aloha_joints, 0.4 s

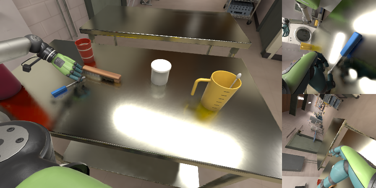R joints 53 37 -7 122 -102 72 -65, 495 -123 1370, 8 99 8, 93 -4 -37, 96, tips 15 -12 123, 21 106 124, 4 106 125, -13 107 122, -28 104 102. L joints 69 101 -86 81 146 -79 -142, 361 583 1004, 49 -11 -87, 16 99 -4, 12, tips 18 -28 107, 18 -66 108, 7 -44 74, -10 -41 66, -21 -39 60. Camera 115 45 1450, 55 38 -74, 57 -82 0
[1.212, 1.767, -1.493, 1.410, 2.544, -1.374, -2.482, 0.12, 0.018, -0.028, 0.107, 0.018, -0.066, 0.108, 0.007, -0.044, 0.074, -0.010, -0.041, 0.066, -0.021, -0.039, 0.060, 0.922, 0.649, -0.124, 2.128, -1.783, 1.258, -1.137, 1.00, 0.015, -0.012, 0.123, 0.021, 0.106, 0.124, 0.004, 0.106, 0.125, -0.013, 0.107, 0.122, -0.028, 0.104, 0.102]

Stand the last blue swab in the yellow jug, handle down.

[1.207, 1.763, -1.506, 1.406, 2.551, -1.363, -2.496, 0.13, 0.018, -0.027, 0.107, 0.018, -0.066, 0.108, 0.007, -0.044, 0.073, -0.010, -0.041, 0.065, -0.021, -0.039, 0.060, 0.922, 0.649, -0.124, 2.128, -1.783, 1.258, -1.137, 1.00, 0.015, -0.012, 0.123, 0.021, 0.106, 0.124, 0.004, 0.106, 0.125, -0.013, 0.107, 0.122, -0.028, 0.104, 0.102]
